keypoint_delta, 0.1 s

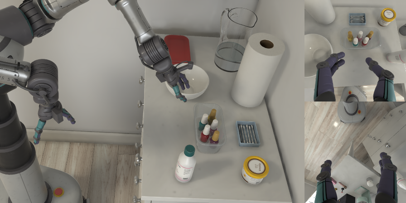R -188 705 528, 0 100 0, 71 0 70, 83, tips 0 -50 96, 8 49 97, -8 49 97. L 144 742 706, 57 82 -6, -11 1 -99, 37, tips 0 25 96, 8 -24 97, -8 -24 96. Camera 899, 5 74 67, 100 -7 0

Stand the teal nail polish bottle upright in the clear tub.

done
